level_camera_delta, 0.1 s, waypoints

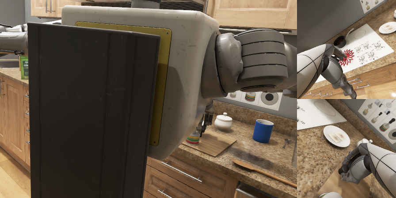R 282 388 1042, 0 100 0, 47 0 88, 23, tips 15 32 135, 26 72 135, 7 71 136, -11 43 71. L -223 148 1147, 0 100 0, -46 0 -89, 104, tips 9 10 133, 25 -112 135, 6 -113 135, -11 -113 131. Base. Camera 424, 3 25 97, 99 -10 0

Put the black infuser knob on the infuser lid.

R500499500499500500484t501514495i499494498m500494498r500500499 L500500500500500500500 B500501500
